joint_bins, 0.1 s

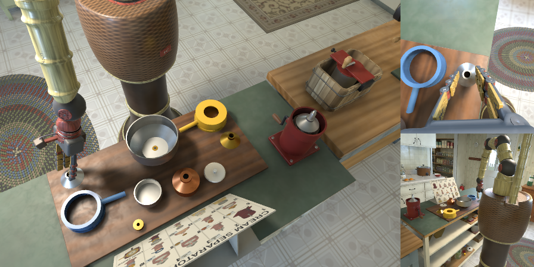R joints 60 40 39 84 -101 15 -44, 287 -574 70, -6 -41 -91, -99 12 1, 44. Torso joints 463. Base. Camera 847 -585 907, -32 42 -85, 76 64 3

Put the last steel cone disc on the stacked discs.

128 129 130 126 126 128 130 85 128 128 128 128
